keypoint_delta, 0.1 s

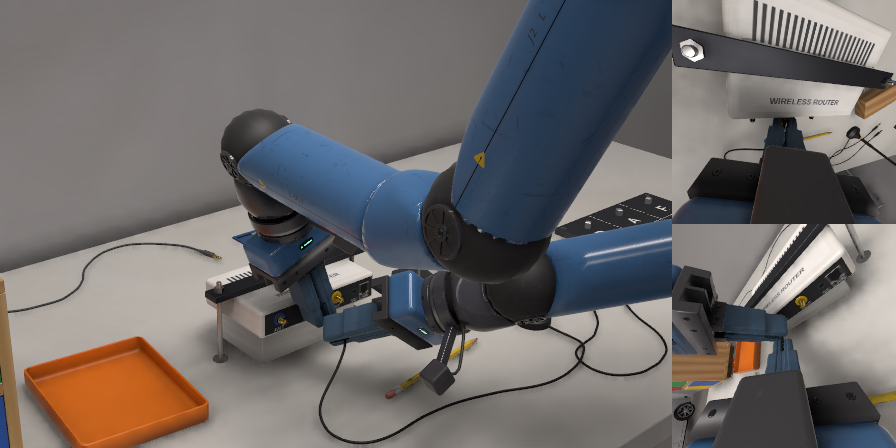R 16 550 988, -82 45 36, 57 64 51, 3. L -7 539 1014, 27 93 23, 71 -36 61, 7. Camera 611, 1 39 92, 100 -3 0

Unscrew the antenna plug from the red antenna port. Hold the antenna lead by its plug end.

R499500501503503501498498496 L482513485527476524541478535
